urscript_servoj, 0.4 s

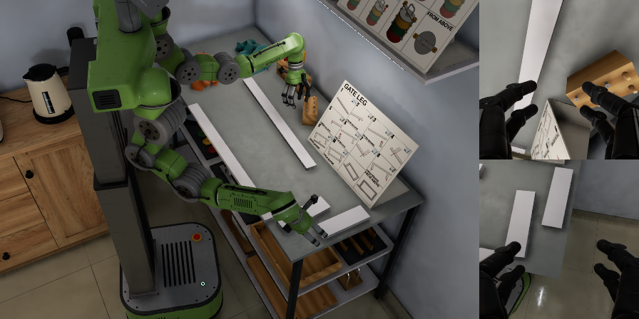R joints 36 -25 76 56 65 -115 67, 501 -364 152, 43 25 -87, 49 -87 0, 100, tips 18 -58 146, 18 58 147, -18 58 147, -18 -58 147. L joints 17 35 22 42 60 -126 -115, 633 294 119, 4 -26 -96, 83 55 -11, 59, tips 19 37 146, 18 -37 146, -18 -38 147, -18 38 146. Torso joints 740. Base. Camera 139 -1238 1463, 11 67 -73, 99 -17 -1
servoj([0.6370, -0.4337, 1.3185, 0.9858, 1.1406, -2.0014, 1.1673]) # right
rq_move(54) # right
set_thumb([0.018, -0.058, 0.146]) # right
set_index([0.018, 0.058, 0.147]) # right
set_middle([-0.018, 0.058, 0.147]) # right
set_ring([-0.018, -0.058, 0.147]) # right
servoj([0.2908, 0.6081, 0.3913, 0.7401, 1.0482, -2.2028, -2.0019]) # left
rq_move(136) # left
set_thumb([0.019, 0.037, 0.146]) # left
set_index([0.018, -0.037, 0.146]) # left
set_middle([-0.018, -0.038, 0.147]) # left
set_ring([-0.018, 0.038, 0.146]) # left
set_torso([0.740])
set_base([0.000, 0.000, 0.0000])

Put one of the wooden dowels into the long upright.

rq_move(53) # right
set_thumb([0.018, -0.058, 0.147]) # right
set_ring([-0.018, -0.059, 0.147]) # right
servoj([0.3883, 0.6124, 0.4223, 0.6410, 1.1864, -2.1079, -1.6752]) # left
rq_move(135) # left
set_thumb([0.019, 0.038, 0.146]) # left
set_index([0.018, -0.038, 0.146]) # left
set_base([0.000, 0.000, 0.0001])
